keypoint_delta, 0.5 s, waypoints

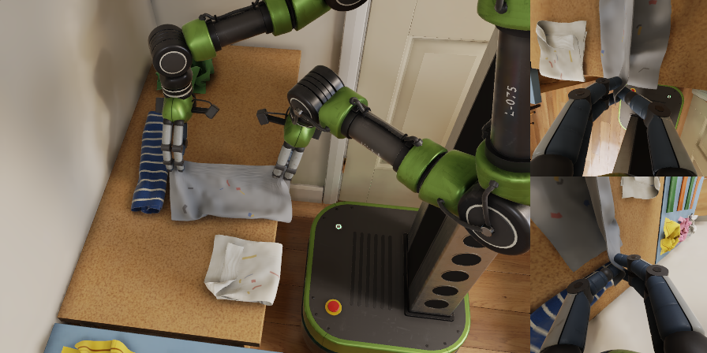R -210 849 625, -10 71 -70, -10 -70 -70, 0, tips 0 -3 145, 12 3 147, -12 3 148. L 10 847 599, -30 92 -26, 14 31 94, 0, tips 0 4 145, 12 -4 148, -12 -2 146. Base. Camera 1697, -2 82 57, 100 3 0

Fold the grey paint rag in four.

R504542521499506507499507506t500521488i500483491m500481490 L501545532506501495506501495t500478487i500520490m500517491 B500500500
